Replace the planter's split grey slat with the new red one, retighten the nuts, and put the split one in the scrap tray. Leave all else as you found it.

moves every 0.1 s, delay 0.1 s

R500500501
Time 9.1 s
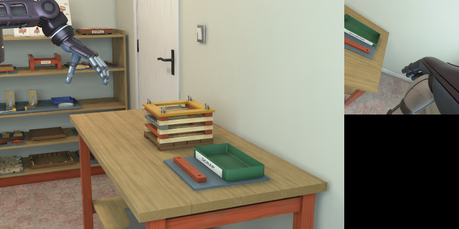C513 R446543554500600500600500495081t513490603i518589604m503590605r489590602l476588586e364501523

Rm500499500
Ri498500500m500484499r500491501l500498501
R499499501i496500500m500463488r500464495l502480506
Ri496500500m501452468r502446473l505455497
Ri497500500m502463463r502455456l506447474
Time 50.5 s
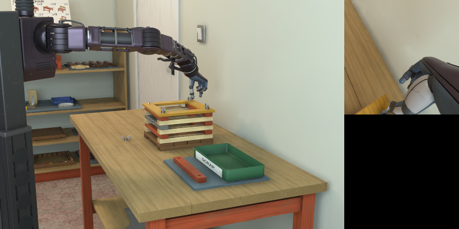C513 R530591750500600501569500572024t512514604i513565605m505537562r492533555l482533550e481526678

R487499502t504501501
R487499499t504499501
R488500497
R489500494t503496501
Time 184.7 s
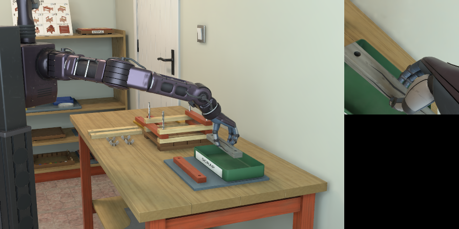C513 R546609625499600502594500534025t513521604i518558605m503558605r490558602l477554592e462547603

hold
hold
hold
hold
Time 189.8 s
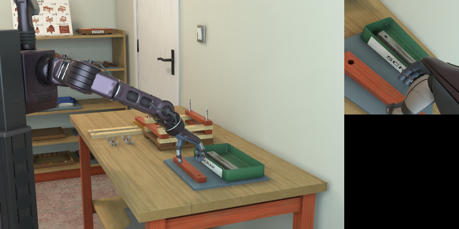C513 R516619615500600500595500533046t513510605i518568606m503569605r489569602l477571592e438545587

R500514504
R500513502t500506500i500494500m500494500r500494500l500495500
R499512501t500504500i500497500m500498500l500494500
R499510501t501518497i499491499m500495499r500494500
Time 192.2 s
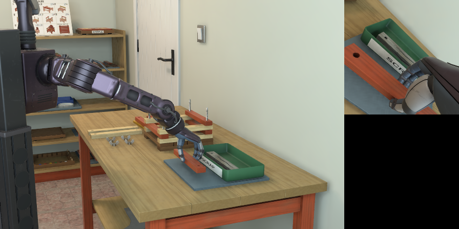C513 R516617615500600500595500533026t512519604i517557605m503558605r489557602l477554592e438544587

R500474502t501518495i500490497e500478500
R500471502e500476500
R500470502t501517496e500474500
R499474501e501475500
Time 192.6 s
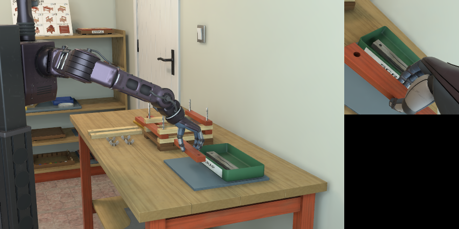C513 R516608615500600500595500533025t512520604i517557605m503558605r489557602l477554592e438537587

R499475501e501475500
R500475501e501476500
R500473502t501516496i500491498e501475500
R500474502t500515496i500492498e501475500
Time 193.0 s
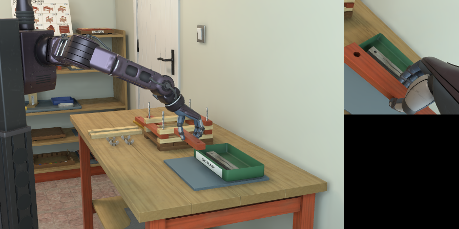C513 R516598615500600500595500533025t512520605i517557605m503558605r489557602l477554592e437527587

R499475502e502474501
R499480501t500514497m501497500e502477501
R499486502t500513497i500493498e503484501
hold
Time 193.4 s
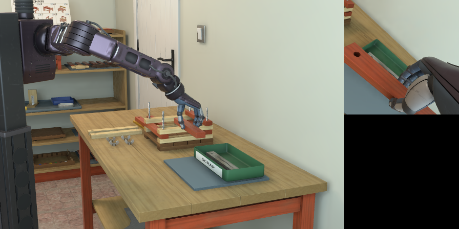C513 R516589615500600500595500533025t513519605i518557605m503558605r489557602l477554592e438517587

Rt500512497
Ri500494499m500498499
Rt500511498
Rt500512497i500493499
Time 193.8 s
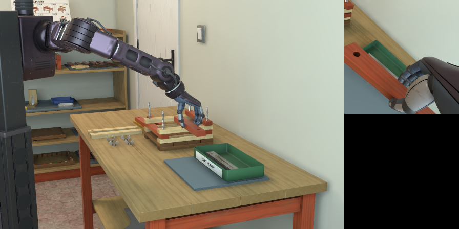C513 R516588615500600500595500533026t513519605i518558605m504558605r489557602l477554592e438515587

Rt501514497m500497499
R498499506500499500500
R496498513t501513497
R491497527t500512497
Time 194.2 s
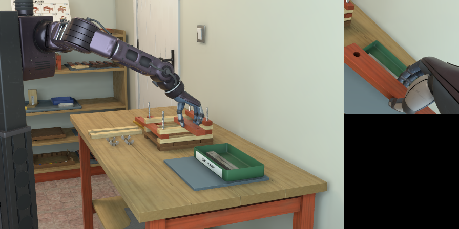C513 R516588616500600500594500533026t513519605i518558606m504558605r489557602l477554592e438515587

R486496540t500511498i499493498m500498499
R483496550500499500500t500510498i499494498r501498499e505507502
R482495554e508512503
R482495556500499500500e512514505
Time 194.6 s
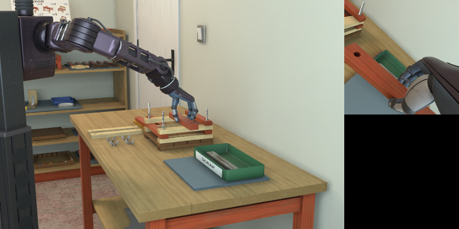C513 R511587631500600500594500534026t513519605i517557605m504558605r489557602l477554592e439515587

R481495556500499500500t500513497i500493499r500499500e517512508
R481497556500498500500t500515496i500492498m500497499e522512512
R481498556t500516496i500491498e527509516
R481499556t500515497r500498499
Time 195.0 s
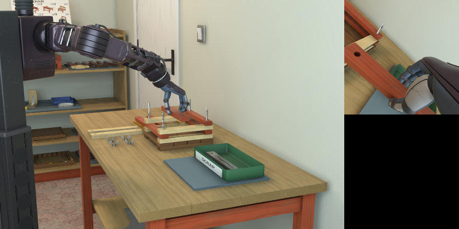C513 R505586652500600500593500536025t513520605i517558606m504558605r490557602l477554592e445520590

R481499556501499501500t500514497r500497499
R481499556
R481500556500498500500t500513497i500492498m500497500r500498500
R481500556t500512497i500493498m500498500
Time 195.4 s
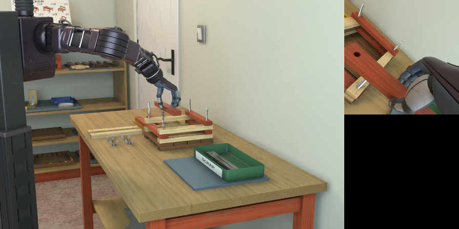C513 R498585673500600500593500537025t513520605i517558605m504558605r489557602l477554592e458523599

R481500555t500511498
R481500556500499500500t500510498i500494499
R480500555t500509498e532500556
R483503546e524500549
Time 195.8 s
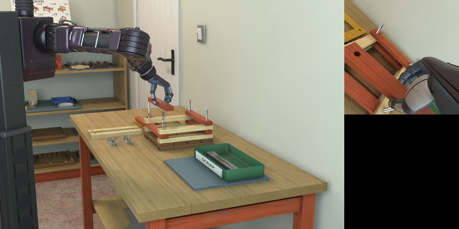C513 R491586695500600500592500538026t513519605i517558606m504558605r489557602l477554592e473524617

R488507533500499500500t500509498e516498537
R494508517t500508499i500495499m500499500e507502519
R497504507e503500508
hold
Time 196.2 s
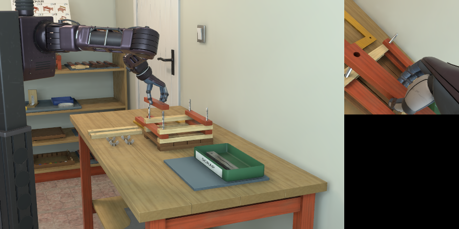C513 R487588706500600500592500539026t513519605i518558606m504558606r489557602l477554592e480524633

Rt500507499i500496499
Rt500506499i500497499m500500499r500499500
R499499500t500505499
Rt500504499
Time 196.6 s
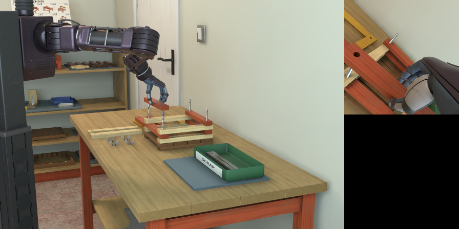C513 R487588706500600500592500539027t513519605i518558606m504558605r489557602l477554592e480524633

R498499499t500506499m500498500
R498499499t500511498i500494499r500497499
R498499499t501516496i500492498m500496499
Rm500497499
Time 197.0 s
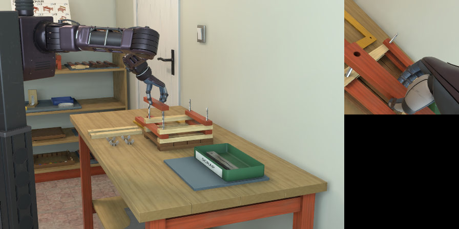C513 R487588706500600500592500539026t513519605i518558605m504558605r489557602l477554592e480524633

Rt500514497l500499500
Rt500512497
Rt500511497
R500500500501501501500i500493499
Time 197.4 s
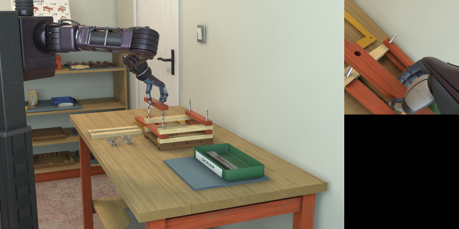C513 R487588706500600500592500539026t513519605i518558605m503558605r489557602l477553592e480524633

R500502500r501498500
R500504500501501501500t500513497i499492498
R499506501t500515497i499491498m500497499
R499506501t500514497r500497499
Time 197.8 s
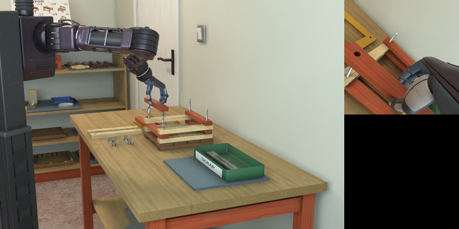C513 R487589705499600501592501538026t513519605i518557606m503558605r490557603l477553592e480524632

R499505501i500492498
R499503500t500512497
Rt499511498i500493499m500498500r500498500
Rt499510498
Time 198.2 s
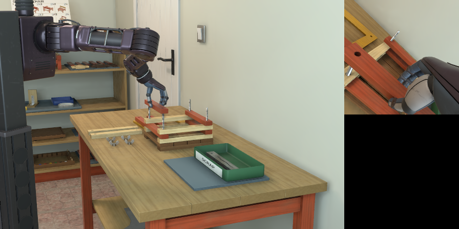C513 R487591706498600501592501538026t513519605i518557606m503558605r490556602l477553592e480525633

Rt499509498i500494499
Rt499507499i500495499m500499500
R499504501t499506499i500496499
R499511501t499505499
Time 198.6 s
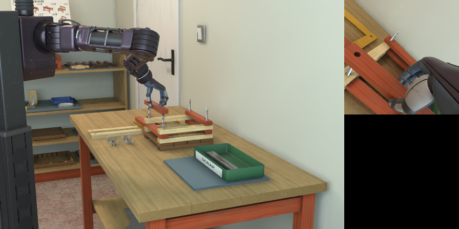C513 R487591706499600501593501538026t513519605i518557606m503558606r490557603l477553592e480525633

R499519500501500500500i500497499
R499524500t499505499
R499526500
R498525500501500500500t500508498i500496499
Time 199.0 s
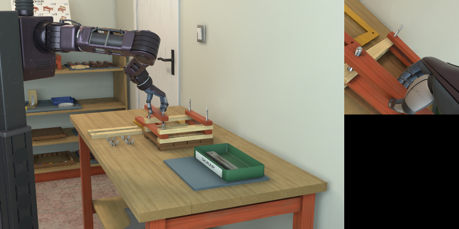C513 R487599706498600502593501538027t513518605i518557606m503558606r490556603l477553592e481527635

R499521500t500510498i500495499m500499499
R499515500t500509498i500496499
R499508500t500503500i500498500m500499500r500499500
Rt500499500i500501500m500501500r500501500l500501500
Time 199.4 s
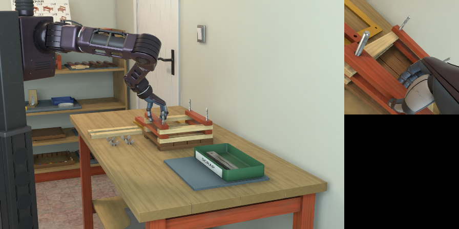C513 R487606706498600503593500538026t513519605i518558606m503558605r490556603l477553592e481530637

Rt500496500i500503500m500503500r500503500l500503500
Rt500495500i500505500m500505500r500505500l500505500
Rt500490499i500512499m500511500r500511500l499514500
Rt500494500i500509500m500509500r500510499l500514500
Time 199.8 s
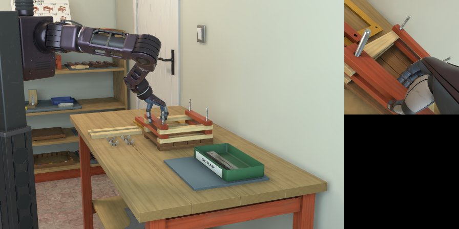C513 R487607706498600503593500538034t513514605i518561606m503561605r490560603l478557592e481530637

Rm500506500r500508499l500512499
Ri500501500
Rr500501500
Rt500501500
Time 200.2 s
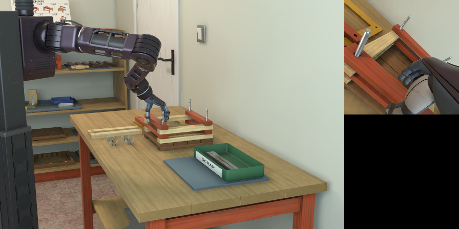C513 R487607706498600503593500538047t513509605i518569606m503569605r489569602l477571591e481530637

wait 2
R499492501
R499483501
R499471500
R498464500
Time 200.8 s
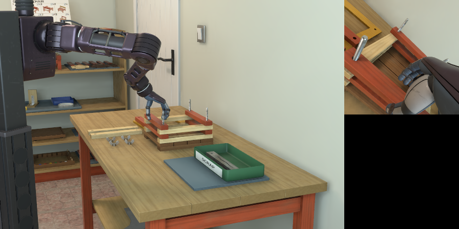C513 R487603706498600503593500538046t513510605i518569605m503569605r489569602l477571591e481529636

R497461501500498500500
R494464505500496500500
R486473513500488499500
R475482522500479499500e503494508
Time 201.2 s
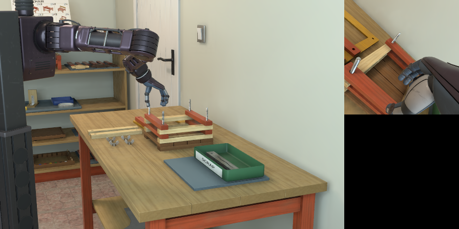C513 R486589707498600503591500541046t513510605i518569605m503569605r489569602l477571591e480525632

R465491531499470499500e506495516
R459497536499465500500e507496524
R457500538500463500500
R457502537500463499500
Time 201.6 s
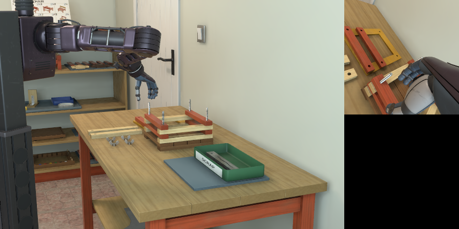C513 R473586718499600502568500573046t513510605i518569605m503569605r489569602l477571591e482524638

R459511535500465499500
R461521533500467500500
R464534531500470500500e502512539
R467542529500472500500e499515542
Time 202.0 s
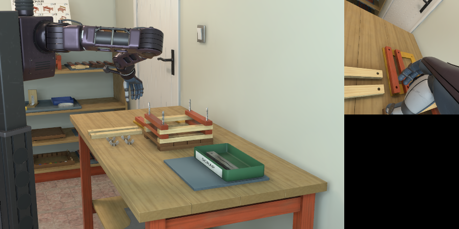C513 R458591732499600501529500596046t513510605i518569605m503569605r489569602l477571591e484525651

R467547528500472500500
R468547527500473500500
R468547526500473499500
R471543524500476499500
